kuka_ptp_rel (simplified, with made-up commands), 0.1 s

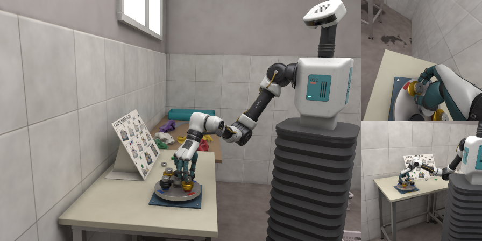R joints 14 25 101 24 -78 3, 503 -358 956, -2 -1 -100, 100 2 -2, 35, tips 15 22 124, 24 72 126, 6 72 125, -10 41 60, -22 40 56. Torso joints 450. Base. Camera 1339 199 1379, -80 -57 -20, -58 81 2

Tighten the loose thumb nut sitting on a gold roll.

PTP_REL {A1 2.28, A2 1.85, A3 -3.13, A4 8.58, A5 -2.01, A6 -11.56}
SET_ring({ring_x 0.0, ring_y 0.5, ring_z -1.2})
SET_little({little_x -0.1, little_y 0.8, little_z 1.6})
